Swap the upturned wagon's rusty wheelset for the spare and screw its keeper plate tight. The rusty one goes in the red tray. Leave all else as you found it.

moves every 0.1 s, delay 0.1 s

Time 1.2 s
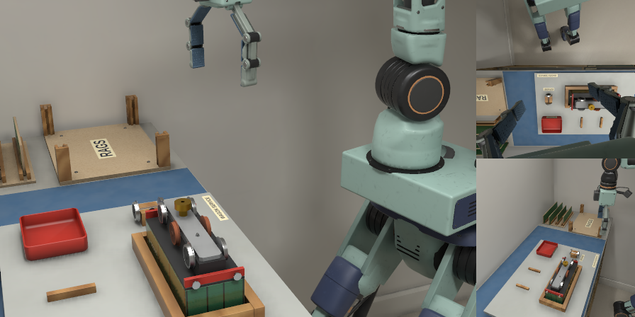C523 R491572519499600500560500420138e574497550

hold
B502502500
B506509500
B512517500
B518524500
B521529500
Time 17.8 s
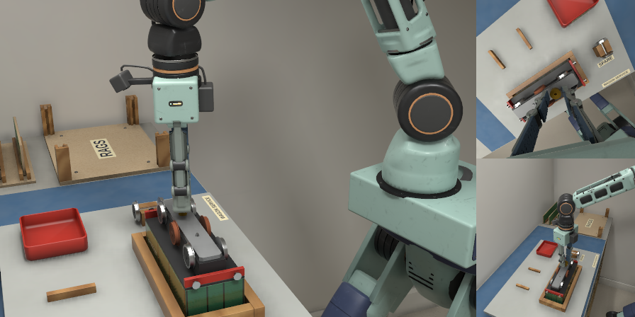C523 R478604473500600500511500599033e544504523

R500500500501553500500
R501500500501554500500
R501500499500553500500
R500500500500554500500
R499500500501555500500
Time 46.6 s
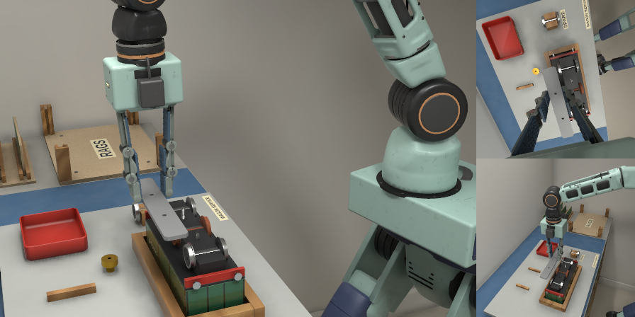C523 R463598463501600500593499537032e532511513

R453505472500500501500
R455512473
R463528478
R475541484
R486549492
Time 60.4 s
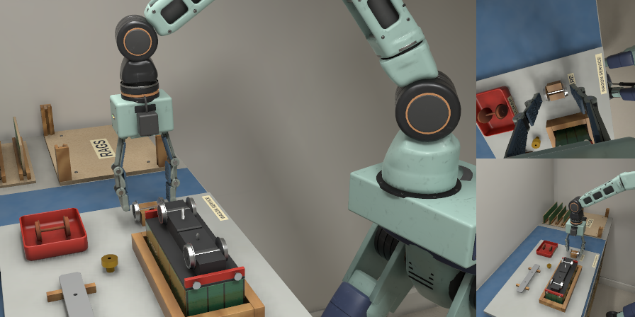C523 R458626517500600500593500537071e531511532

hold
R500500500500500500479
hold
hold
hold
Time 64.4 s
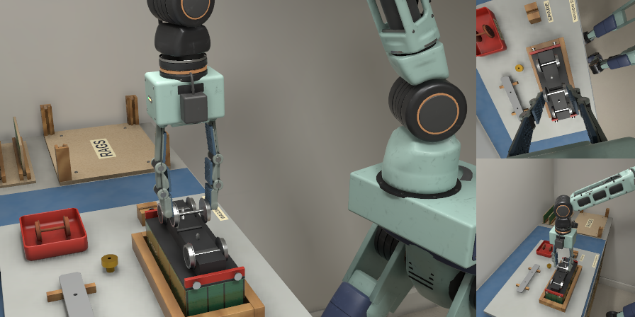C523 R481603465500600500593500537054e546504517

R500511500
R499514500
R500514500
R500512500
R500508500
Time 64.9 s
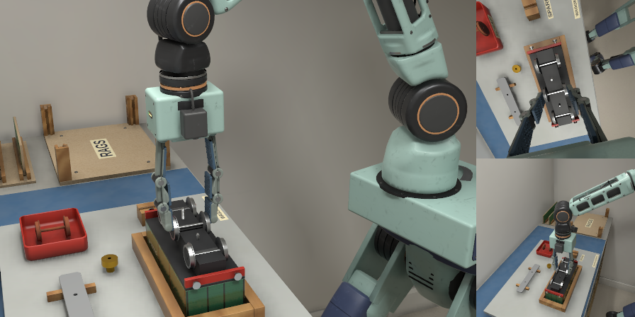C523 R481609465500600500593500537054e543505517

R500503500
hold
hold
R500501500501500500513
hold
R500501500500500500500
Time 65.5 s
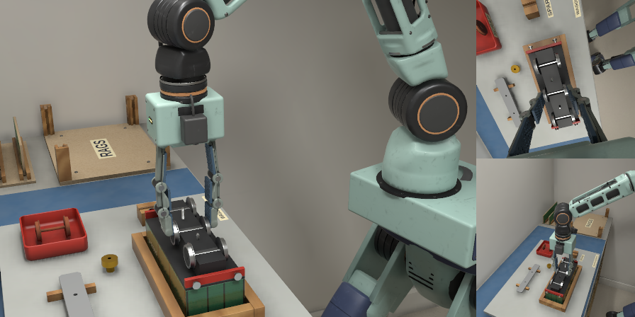C523 R481610465500600500593500537056e543505516

hold
hold
hold
R500498500
R500495500
R500490500
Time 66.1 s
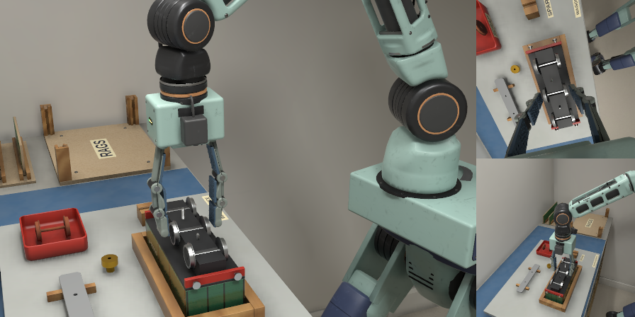C523 R481610465500600500593500537067e543505516

R500483500
R496478498
R488477496
R477482492
R467492488
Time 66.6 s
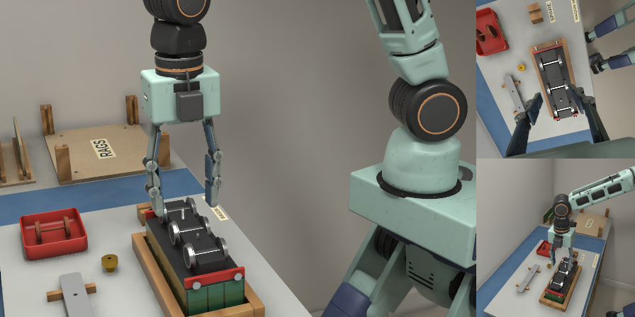C523 R478599464500600500593500537067e542505516

R458499484500500500482
R453501484
R451503483
R452507483
R457518485
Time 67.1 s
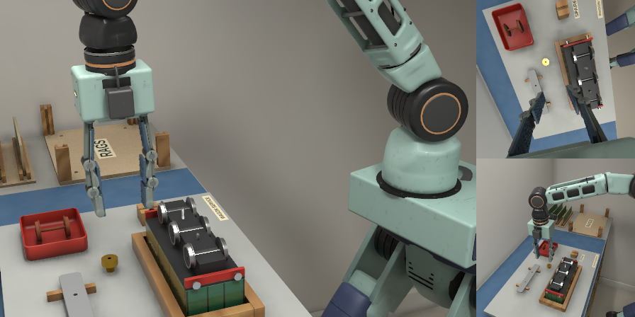C523 R454599455501600500593499537049e521522506

R466532488
R478540492
R489543496
R497536499
R499524500
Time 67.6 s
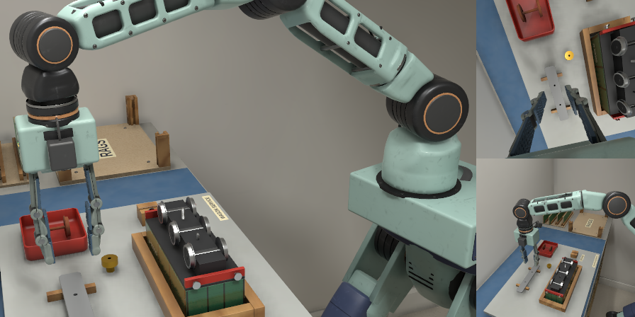C523 R441617450501600500593499537049e511534501

R500513500
hold
hold
hold
hold
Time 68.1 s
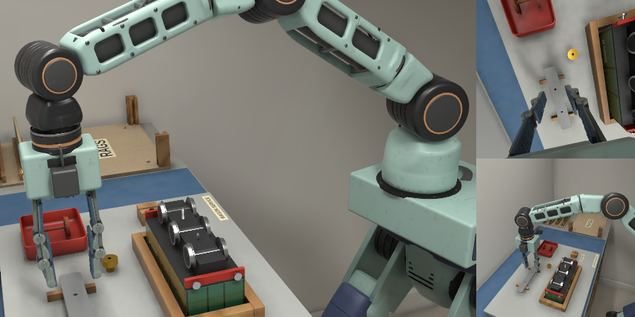C523 R441622450500600500593500537049e510535501

hold
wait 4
R500508500
R500515499
R499518499
R500515500
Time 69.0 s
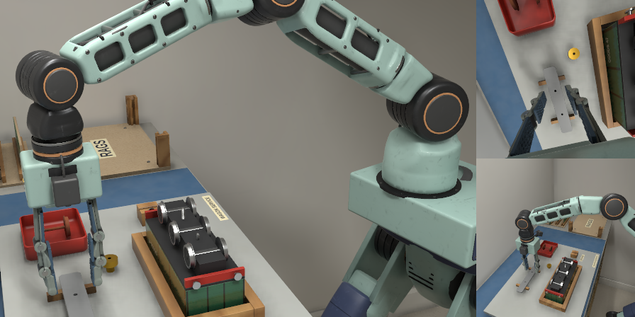C523 R441627450500600500593500537049e509536501

R500509500
R500503500
hold
R500500500500500500478
hold
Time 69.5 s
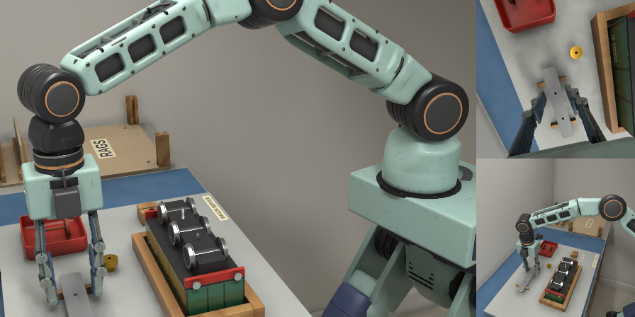C523 R441629450500600500593500537047e509537501

R500500500
hold
hold
hold
R500500500500500500493
R500500500500500500504
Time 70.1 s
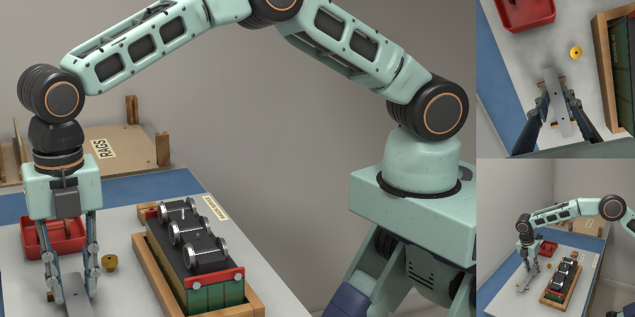C523 R441629450500600500593500537032e509537501

hold
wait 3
R500494500
R500486500
R500472500
R501461500
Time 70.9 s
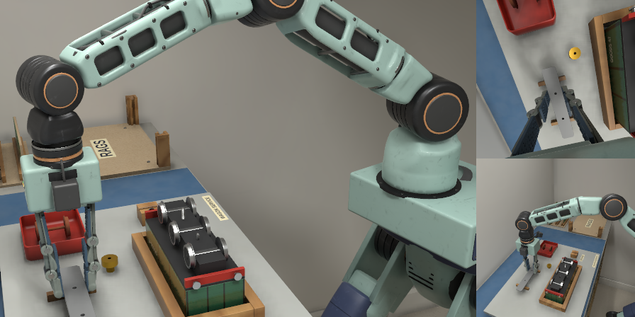C523 R441623450500600500593500537032e510535501

R504453502
R510452506
R522460514
R534471521e528464524
R542483526
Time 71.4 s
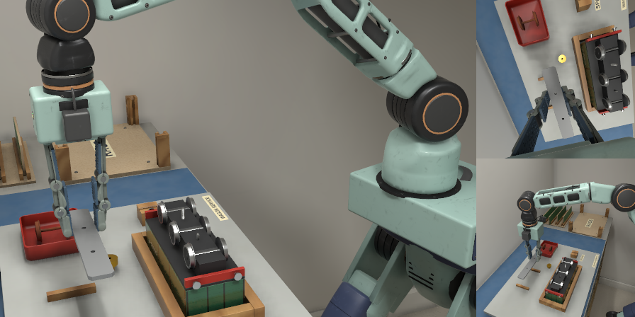C523 R450601455499600500593501537032e521521508

R545494527
R546499527
R545500527
R539501524
R529504517
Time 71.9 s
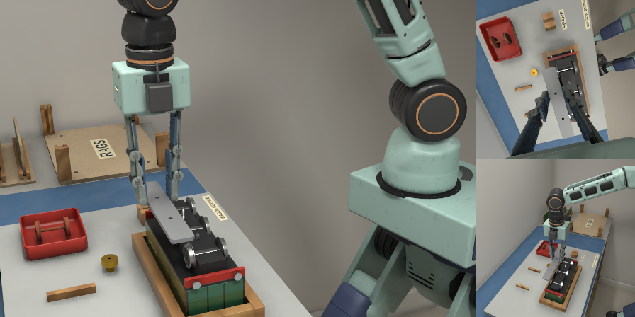C523 R473600470499600500593501537032e543505519

R517508510
R508511505
R502508501
R500503500
hold
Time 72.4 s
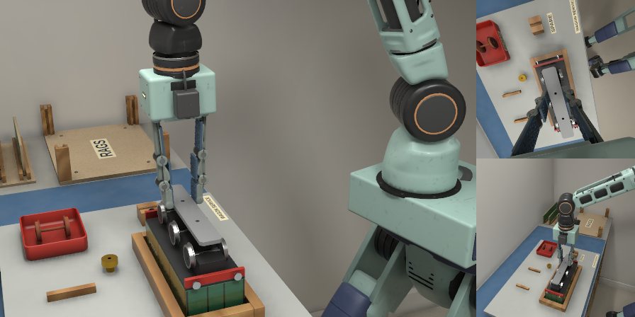C523 R478604473500600500593500537032e546503520

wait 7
R500502500
R500504500
R500505500
R500505500
R500505500
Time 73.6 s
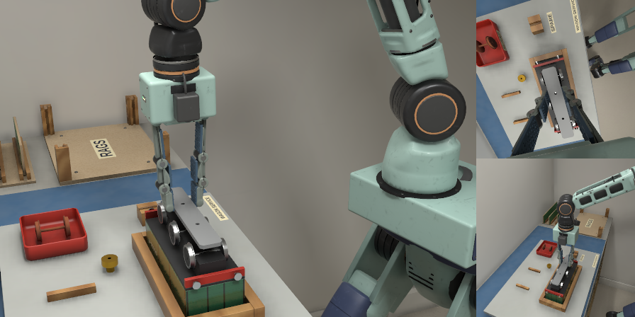C523 R478605473500600500593500537032e545504519

R500505500
R500504500
R500504500
R500505500
R500505500
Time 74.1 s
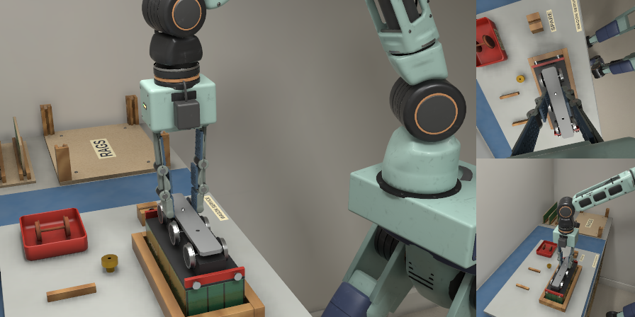C523 R478608473500600500593500537032e544504519

R500505500
hold
R500502500
hold
hold
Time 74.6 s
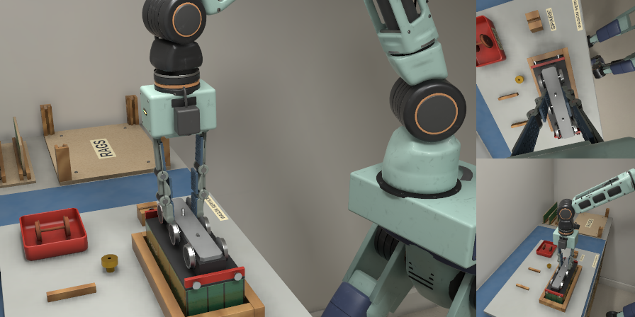C523 R478609473500600500593500537032e544504519

R500501500500500500512
hold
hold
hold
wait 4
R500498500
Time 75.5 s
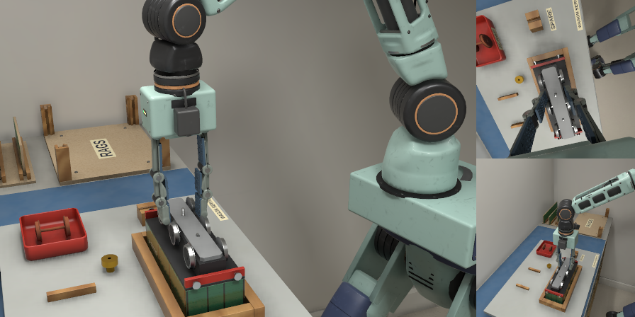C523 R478610473500600500593500537044e544504519

R500495500
R500490500
R500485500
R497480500500498499500
R492478500500493499500
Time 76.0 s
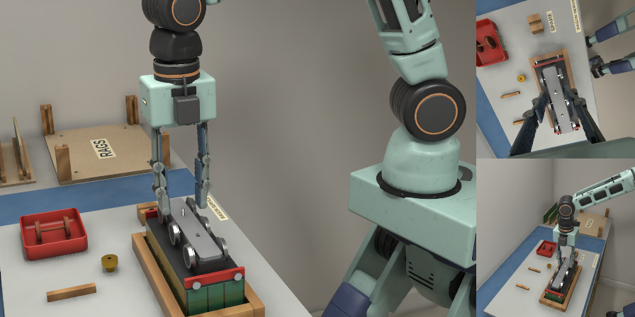C523 R478603473500600500592500538044e546504519

R484482500500489500500
R474491500500488500500
R465498501500486500500
R458503502500484500500
R459507502500483500500
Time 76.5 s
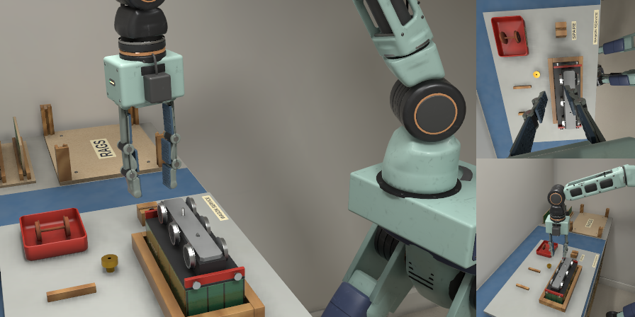C523 R462599473501600500580499560044e534509519

R463514501500483500500
R472523500500483501500
R481531500499483501500
R488535500499484501500
R495537500500485501500
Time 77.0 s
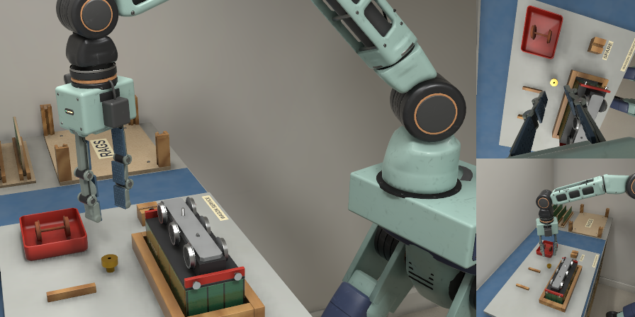C523 R448612473501600500557499582044e520520519

R499531500500488501500
R500522500500492500500
R500512501500496500500
hold
R501500500
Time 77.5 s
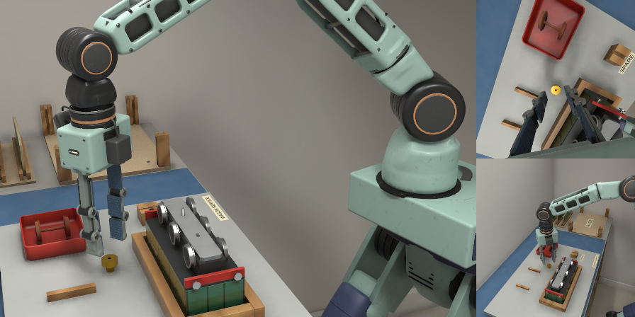C523 R448622473500600501546499589044e517523519

hold
hold
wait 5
R500507500
R500514500
R500518500
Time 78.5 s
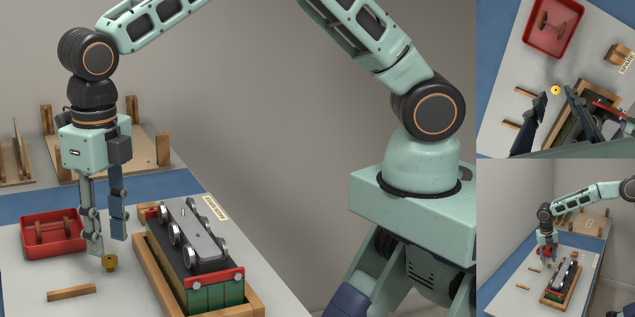C523 R448624473500600501546499589044e516524519

R500516500
R500509500
hold
hold
R500500500499500500478
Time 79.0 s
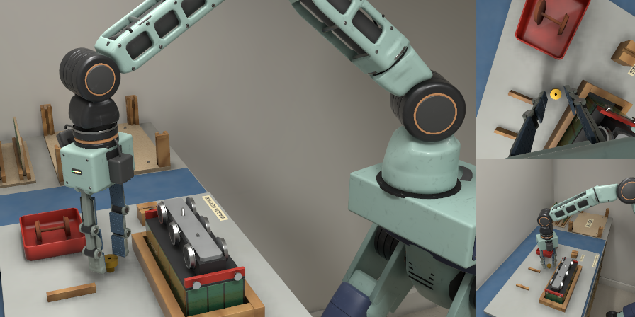C523 R448629473500600501546499589044e515525519

hold
R500500501500500500500
R500500500
hold
hold
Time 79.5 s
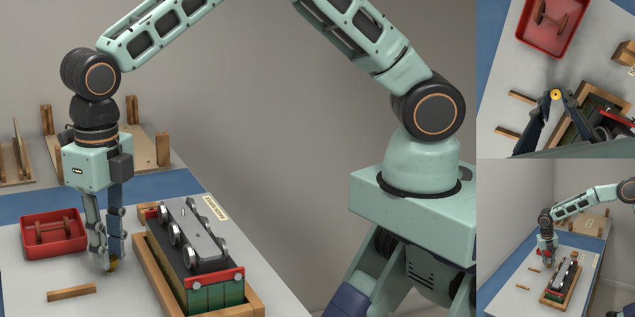C523 R448629473500600500546500589025e515525519

R500500500500500500496
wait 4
R500496500
R500491500
R500480500500496500500
R500469500500492500500
R500459500500488500500e509491507
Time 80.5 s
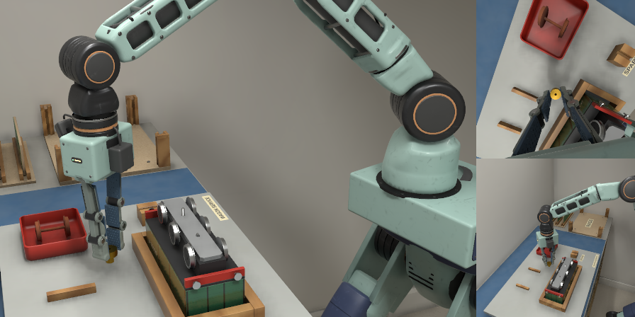C523 R448621473500600500541500591025e517522520

R502454500500486500500
R508456500500485500500
R517461499500484500500
R529471499500484500500
R538480499500483499500
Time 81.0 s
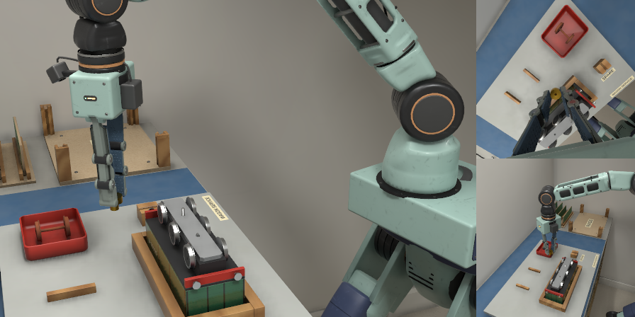C523 R456600473499600500513500599025e527514524

R543490499500485499500
R544497499500486499500
R538502499500488499500
R528504499500491499500
R515508499500494499500
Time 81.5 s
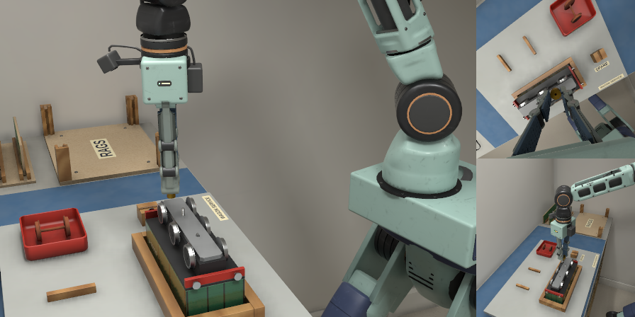C523 R476598473499600500489500599025e543505526

R506509500500496499500
R501506500
hold
hold
R500500500
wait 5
R500501500
R500502500
